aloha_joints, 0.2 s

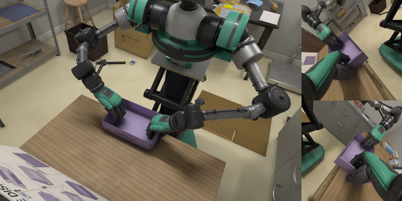R joints 57 45 -49 102 93 -81 -51, 456 -105 25, -1 1 -100, -10 100 1, 32, tips 15 23 124, 21 71 125, 4 70 126, -12 71 122, -28 73 109. L joints 64 49 -59 103 98 -74 -52, 457 108 21, 1 0 -100, 11 99 0, 1, tips 15 -46 122, 21 -62 124, 4 -61 124, -12 -59 121, -27 -61 109. Torso joints 228. Base. Camera 922 257 688, -65 -28 -71, -47 88 8
[1.115, 0.856, -1.024, 1.790, 1.708, -1.294, -0.912, 0.01, 0.015, -0.046, 0.122, 0.021, -0.062, 0.124, 0.004, -0.061, 0.124, -0.012, -0.059, 0.121, -0.027, -0.061, 0.109, 0.991, 0.780, -0.848, 1.782, 1.625, -1.406, -0.886, 0.34, 0.015, 0.023, 0.124, 0.021, 0.071, 0.125, 0.004, 0.070, 0.126, -0.012, 0.071, 0.122, -0.028, 0.073, 0.109, 0.228, 0.000, 0.000, 0.000]

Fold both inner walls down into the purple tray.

[1.115, 0.856, -1.024, 1.789, 1.708, -1.295, -0.912, 0.00, 0.017, -0.064, 0.113, 0.020, -0.050, 0.119, 0.004, -0.055, 0.122, -0.012, -0.056, 0.119, -0.027, -0.061, 0.109, 0.992, 0.778, -0.850, 1.776, 1.624, -1.409, -0.902, 0.33, 0.015, 0.023, 0.124, 0.021, 0.070, 0.125, 0.004, 0.070, 0.125, -0.012, 0.071, 0.122, -0.028, 0.073, 0.109, 0.228, 0.000, 0.000, 0.000]
